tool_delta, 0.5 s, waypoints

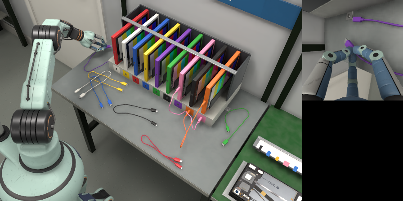R -274 1157 1296, 69 68 25, -64 73 -22, 0, tips 0 -6 147, 8 4 147, -7 3 148. Base. Camera 1205, -1 79 62, 100 1 0

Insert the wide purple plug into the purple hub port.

R549399338t500507496i491495495m510495494
